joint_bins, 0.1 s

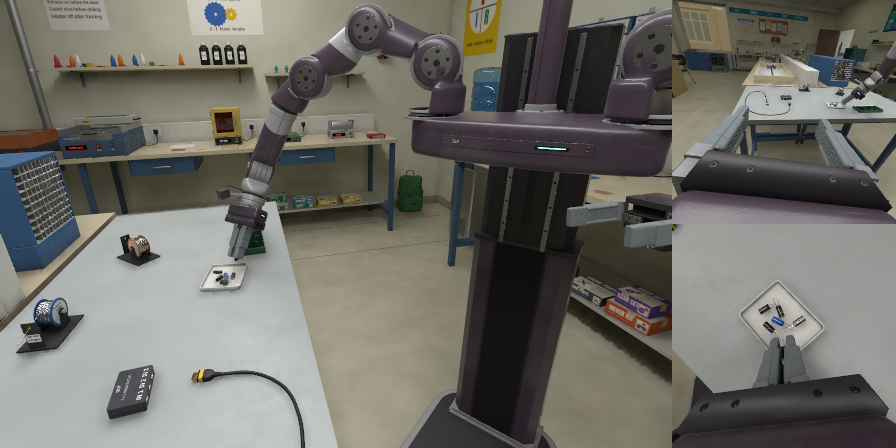R joints 64 64 47 41 -116 -36 -131, 374 -555 48, 54 11 -83, 20 -98 0, 9. L joints 75 58 43 119 -112 -68 137, 254 166 252, 71 -70 -7, -71 -70 -11, 94. Torso joints 905. Base. Camera 845 185 444, -71 -61 -36, -64 77 -3

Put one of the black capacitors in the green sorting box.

133 116 136 134 136 132 126 16 128 128 128 128 128 128 128 255 128 128 128 128
